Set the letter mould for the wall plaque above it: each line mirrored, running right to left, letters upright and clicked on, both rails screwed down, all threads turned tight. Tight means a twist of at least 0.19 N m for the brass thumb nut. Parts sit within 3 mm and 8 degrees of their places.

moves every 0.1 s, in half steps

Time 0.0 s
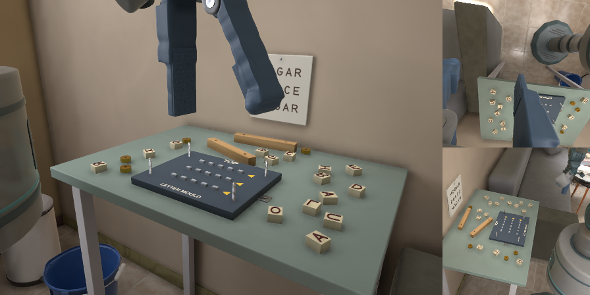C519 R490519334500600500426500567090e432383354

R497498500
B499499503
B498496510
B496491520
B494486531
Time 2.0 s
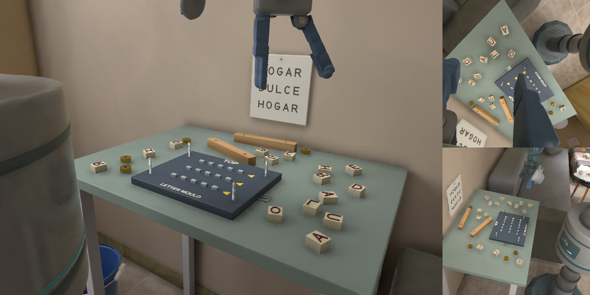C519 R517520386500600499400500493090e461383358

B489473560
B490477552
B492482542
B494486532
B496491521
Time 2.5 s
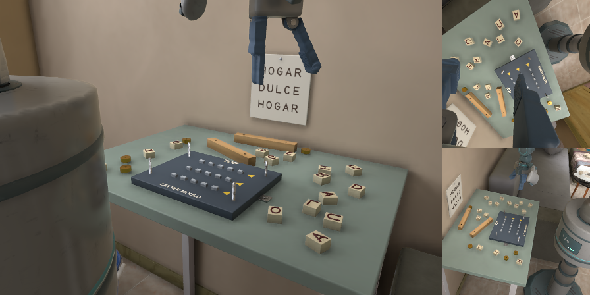C519 R517519398500600499403500477090e466383362

B497495511
hold
hold
hold
hold
hold
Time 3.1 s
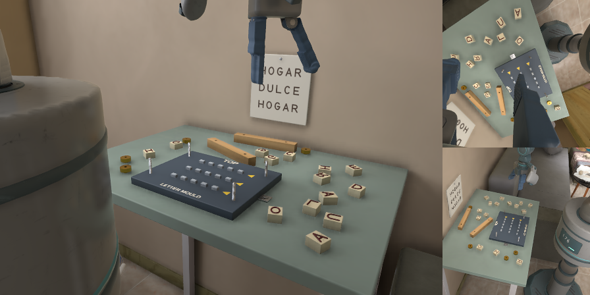C519 R517519399500600499403500476090e467383362

R499506496e501510501
R497518497e501522501
R497534497e501538501
R499544499e503546503
R499554499e508552506
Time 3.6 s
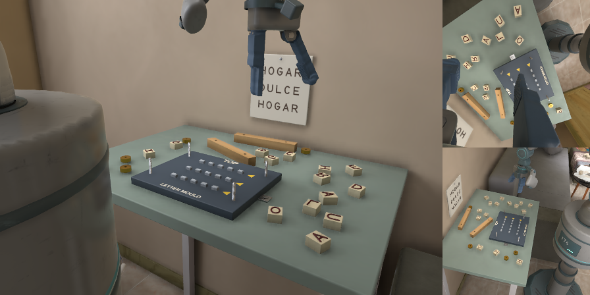C519 R517526399500600499403500476090e467389362

R499550499e507548504
R497544497e503546503
R499540496e500544500
R499540496e501546501
R499542499e501546501
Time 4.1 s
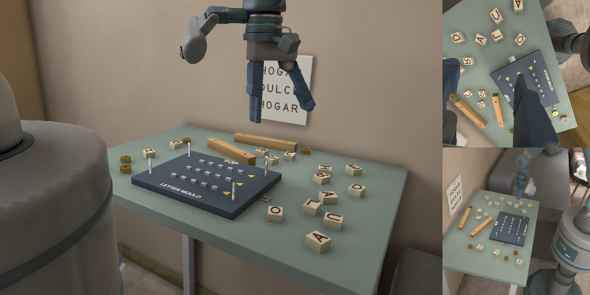C519 R517538399500600500403500476090e468401363

R499542499e501546501
R499540499e501546501
R500540497e501546501
R499542499e501546501
R497542497e501546501
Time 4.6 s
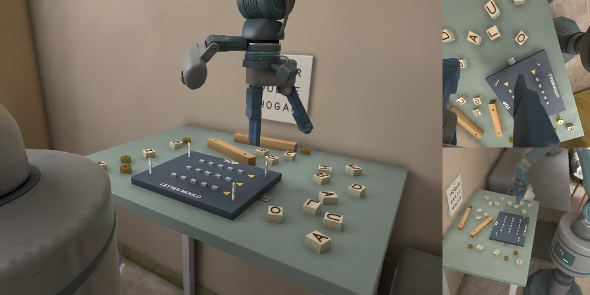C519 R517550399500600499403500476090e468412363

R497540497e500544500
R499536499e499544499
R499528499e496540496
R499514499e497524497
hold
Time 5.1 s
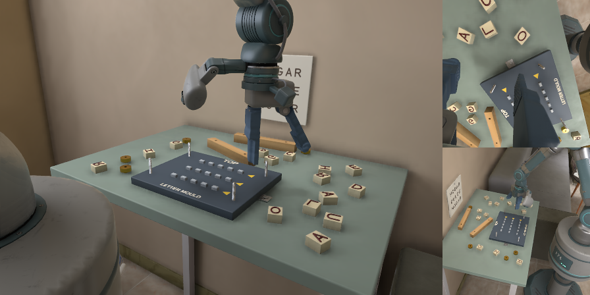C519 R516558399500600499403500476090e467422362

hold
hold
hold
hold
R506492497500502500460
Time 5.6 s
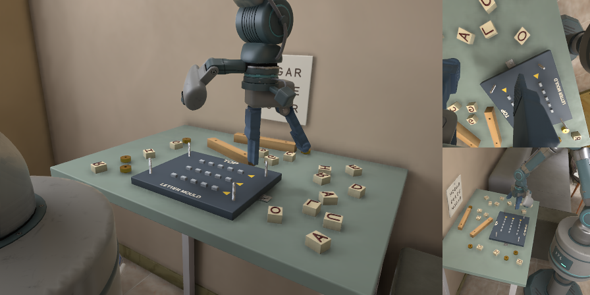C519 R517558399500600499403500476090e467422362

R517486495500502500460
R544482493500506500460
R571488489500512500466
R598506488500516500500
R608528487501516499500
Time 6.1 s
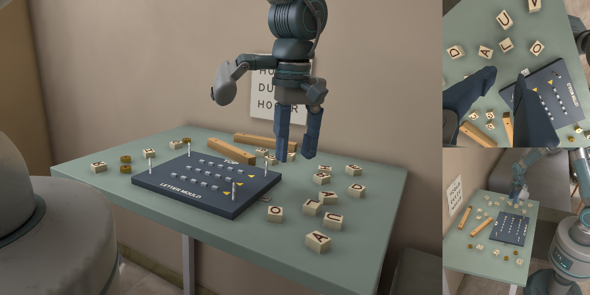C519 R533557397499600499401499485037e474425362

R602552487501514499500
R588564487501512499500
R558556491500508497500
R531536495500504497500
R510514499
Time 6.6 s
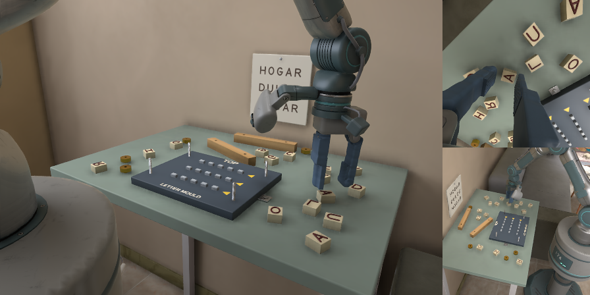C519 R549570396499600500400499493037e489438364

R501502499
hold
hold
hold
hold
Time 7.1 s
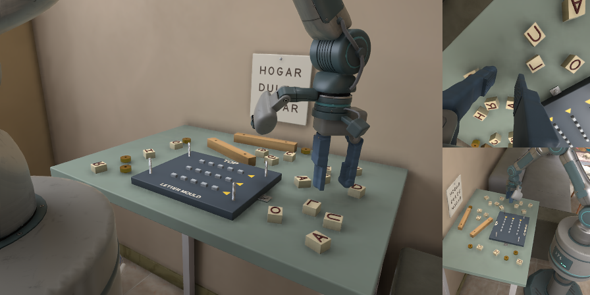C519 R550570396500600500400500493037e490438364

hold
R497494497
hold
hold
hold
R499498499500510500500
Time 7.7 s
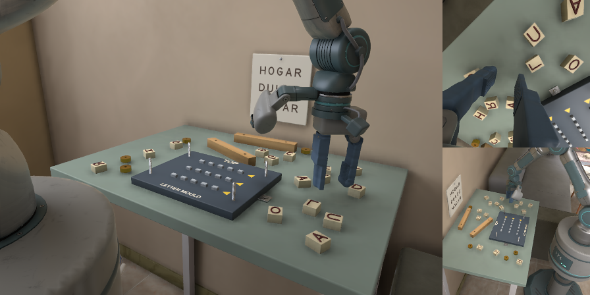C519 R549569396500600500400500493037e490438364

R499498499500522500500
R499496501499550499500
R499496504499576499497
R498496510499594499500
R500498514499600499500
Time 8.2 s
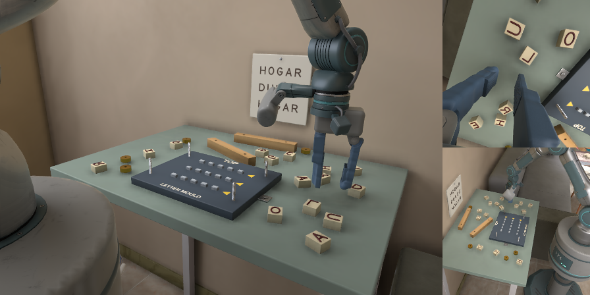C519 R549569397500600499409501541034e489438365

R500498520497604497500
R498498524497604497500
R498496530499604496500
R498496533499602496500
R498498533497602494500
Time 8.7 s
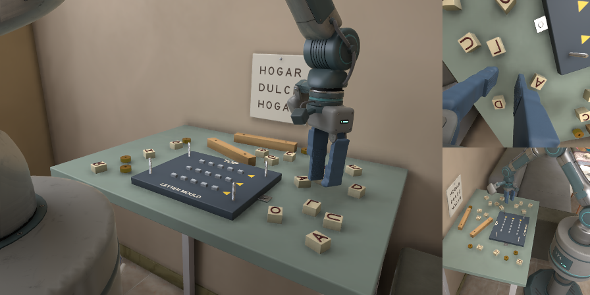C519 R549569404501600496476504597034e489440370

R497498534499602493500
R497498531499604493500
R500496528499604493500
R500498523499604493500
R500498517500604492500
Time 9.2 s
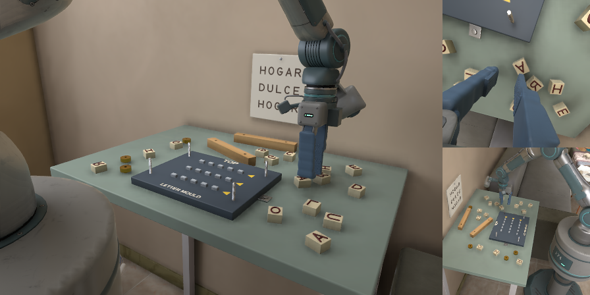C519 R549569412501600493562505578034e489443375

R497498511499600490500
R499496507497590491500
R499496504500564494500
R500496500500538497500
R497498497500516497500
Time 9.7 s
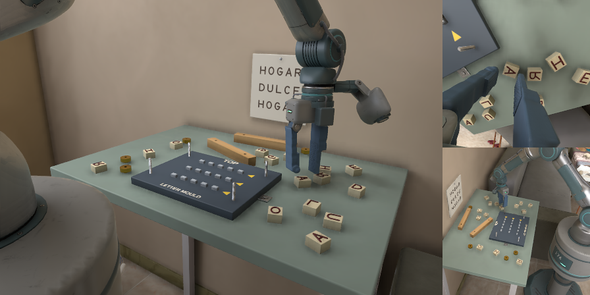C519 R549569414502600491597501524034e489444377

R497498497
R499498499500500500500
R500496497
hold
R499500496
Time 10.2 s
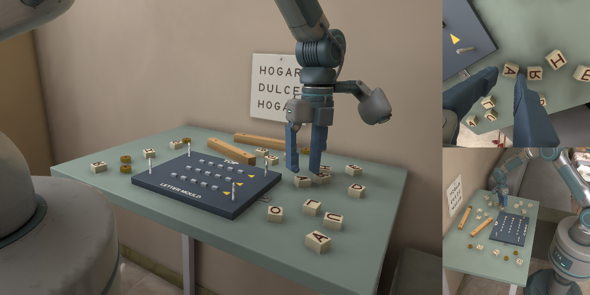C519 R549569414502600491598500521034e489444377

R501508496500502500500
R501518493
R501526493
R500528494
R499524496
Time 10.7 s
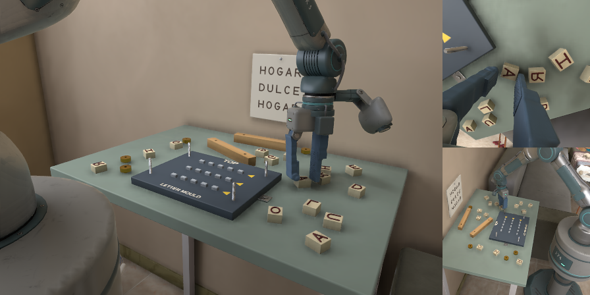C519 R550574413501600491598501520034e491447377

R499514496
R496506496
hold
hold
R499498499
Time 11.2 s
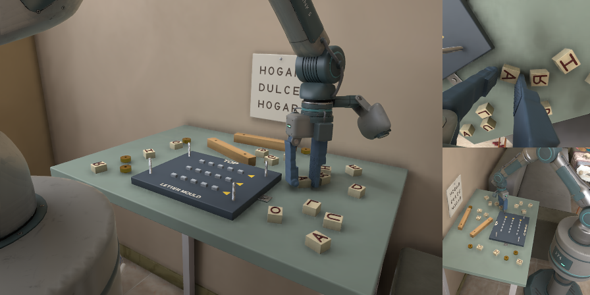C519 R549577413501600491598501520034e492448378

R499498499501500499482
hold
hold
hold
hold
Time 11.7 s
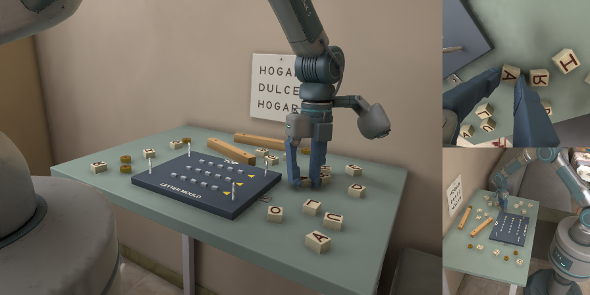C519 R549577413502600491598500520028e491448378

hold
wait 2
R499482499
R494464500
R476434507500494500500
R453418515500484500500
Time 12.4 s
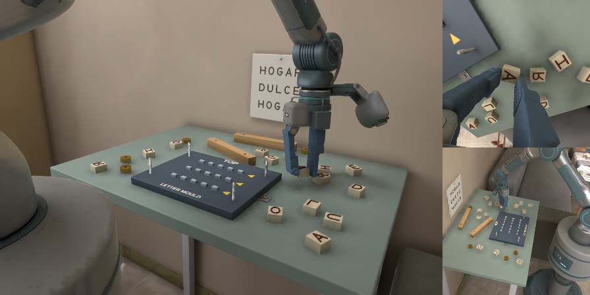C519 R547569414502600492597500523028e488444377

R422426529500470500500
R398452539501460501500
R385478545500450503500
R382490545500446503500
R379498545501442501500
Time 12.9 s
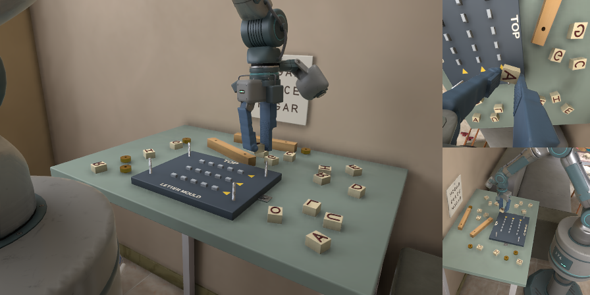C519 R521560424505600493581500559028e471432378

R381502544501444501500
R391514540501450501500
R405528534499460501500
R436528523499474501500
R465520512501486501500
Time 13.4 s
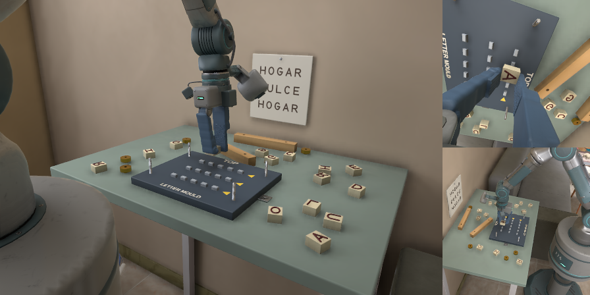C519 R498565433508600494555501583028e460429384

R486508503
R494502497501498501500
hold
hold
R501506499
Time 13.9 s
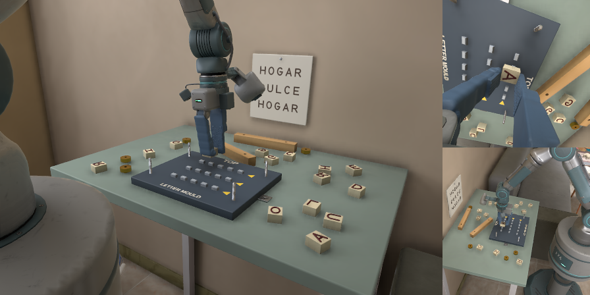C519 R497566433507600495554500584028e459429384

R504516499501500499500
R504522499
R500518497501500499500
R499514499
R499514499
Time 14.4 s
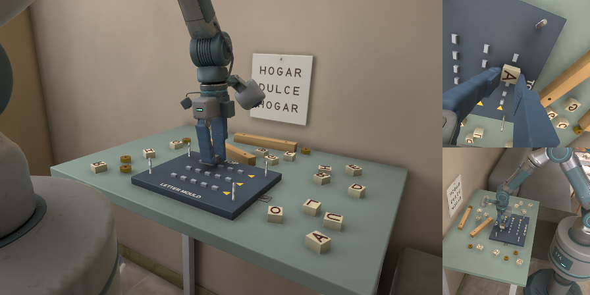C519 R498571433508600496554499584028e461432387

R499516499
R499518499
R499514496
hold
hold
R499504496
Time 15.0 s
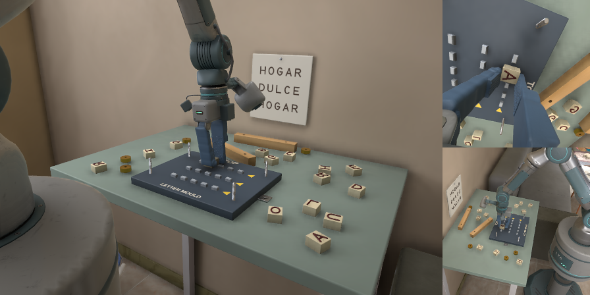C519 R498573433508600496554499584028e462433388

R499494496
hold
R499492496
hold
hold
R497496497500500500500
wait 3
R499498499
hold
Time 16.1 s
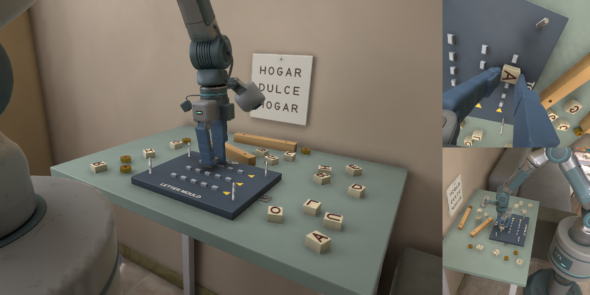C519 R498573433508600496554499584028e461433387

hold
hold
R499498499500500500510
hold
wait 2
R500494497500498500500
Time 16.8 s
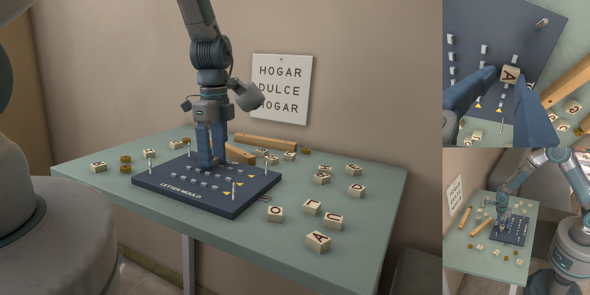C519 R498573433508600496554499584038e462433387

R501480499499486501500
R508468503497468506500
R528462514496438510500
R553468526496414513497
R582482543497400517500
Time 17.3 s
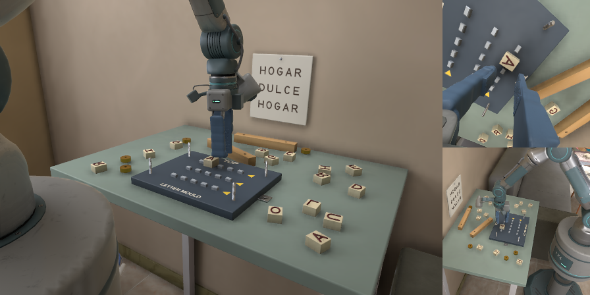C519 R503566436504600495517504598038e464433386

R601494552500398517500
R606508553503400517500
R590512546504408516500
R560512530504434510500
R532508516503464506500
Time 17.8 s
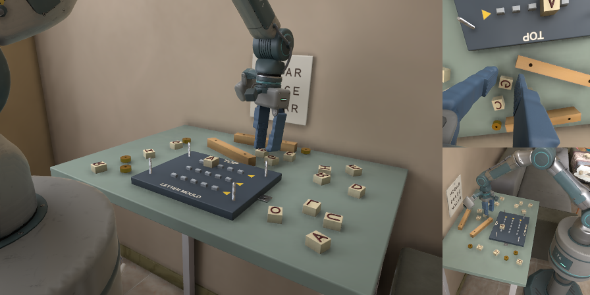C519 R526568449493600494442501581035e479450393

R510502504501486501500
hold
hold
hold
hold
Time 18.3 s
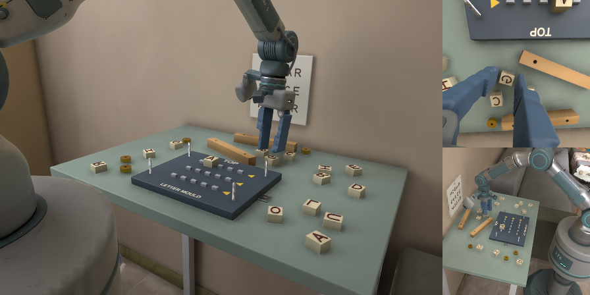C519 R528569450493600494437500577035e480451394

R500506497501502499500
R503516497
R501526496500502500500
R500528497
R496526496
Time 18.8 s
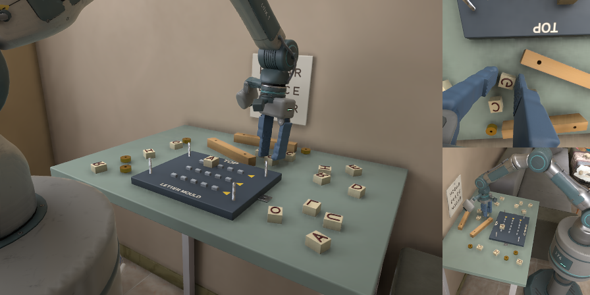C519 R528575449493600494438500578035e482454395

R497518494
R499510496
hold
hold
R500496497501500499481
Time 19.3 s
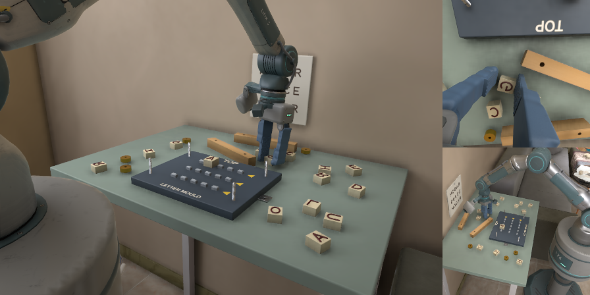C519 R528577449493600494438500578035e482455395

hold
R499498499500500500500
R499498499
hold
hold
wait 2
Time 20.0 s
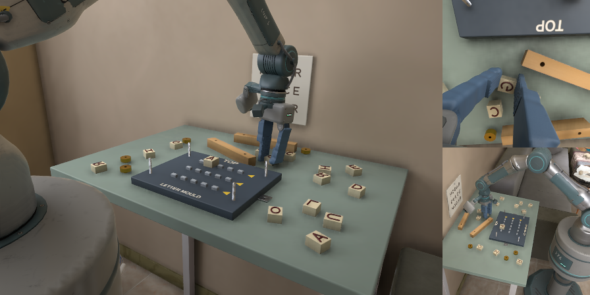C519 R528577449493600495438500578028e482455395

R497482497500498500500
R496464496500492500500
R490438490501470499500
R479426481504444499500
R461438466504418499500
